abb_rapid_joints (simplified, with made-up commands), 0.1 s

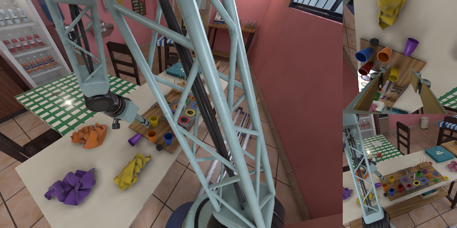R joints -31 26 134 -65 31 134, 591 153 134, 31 -35 -88, 69 72 -5, 67. Torso joints 67. Base. Head -22 44. Camera 56 179 700, 66 -27 -70, -38 -93 0
MoveAbsJ [-31.0,26.2,133.8,-64.7,31.0,133.5], v10, fine, tool0;
g_MoveTo 67.1;
Set_torso [67.2];
Set_base [0.0,0.0,0.0];
Set_head [-22.1,44.5];

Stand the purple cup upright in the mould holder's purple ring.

MoveAbsJ [-37.2,27.9,132.2,-60.5,35.6,141.0], v300, fine, tool0;
Set_base [0.1,-0.1,0.0];
Set_head [-22.0,44.5];
